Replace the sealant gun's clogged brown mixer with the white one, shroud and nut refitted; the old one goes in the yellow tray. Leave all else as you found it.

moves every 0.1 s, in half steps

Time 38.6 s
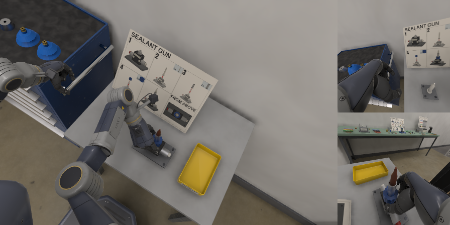C562 R519711323546588511525500403036t515511625i515580626m506543574r490540566l478539559e467655271 L438681361534594497490500401028t515483624i516423625m506457574r490460566l479461559e364671292

Ri500501500r500500501
Rt500501500i500499500
Rt500510500i500489500
Rt500512500i500488500m500500499
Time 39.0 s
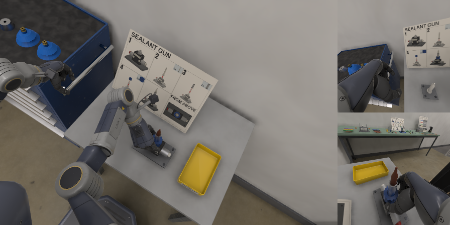C562 R519712323546588512525500403031t515514625i515577625m506544575r490540566l479539559e467656271 L438681361534594497490500401028t515483624i516423625m506457574r490460566l479461559e364671292

Rt500512500i500489500
Rt500507498i500493498r500500499
Rt501518496i502482495m500500497r500500497l500500498
Rt502530491i504471490
Rt503531491i504471490m500500497r500500497l501500497
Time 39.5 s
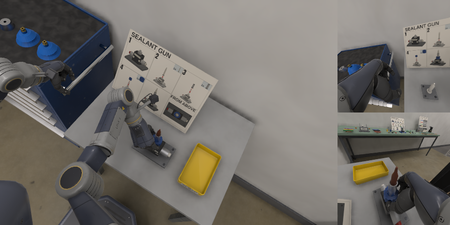C562 R519712323545588512525500403025t515518624i515572625m506544571r490540564l479539558e467656271 L438681361534594497490500401028t515483624i516423625m506457574r490460566l479461559e364671292

Rt503534490i505469489m500500497r500500497
Rt503533490m500500497r500500497l501501497
Rm500500497r500500497
Rm500500497r500500497l500500498
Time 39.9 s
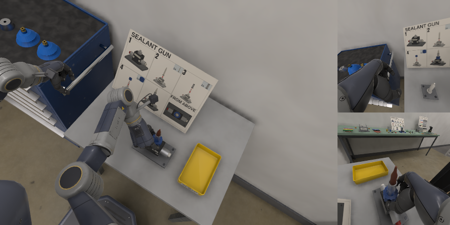C562 R518712323545588512524500403025t516518624i518572625m506544568r490540560l479540554e467656271 L438681361534594497490500401028t515483624i516423625m506457574r490460566l479461559e364671292

R504498496500490500500m500500497l500500498
R506498496500476500500m500500497r500501497l500500498e476508475
R506498494500460500500
R507496492500444500500m500501498l500501499
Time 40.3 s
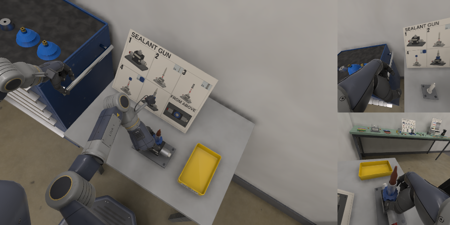C562 R519712322541589520544500410025t519518625i517572625m506544565r490541558l479540552e462658265 L438681361534594497490500401028t515483624i516423625m506457574r490460566l479461559e364671292

R509498491502428498500
R509498491502416498500t498533490m500501498r499501499l500501499e463556392
R510498493500410500500e477552391
R512500493500408500500e496552396
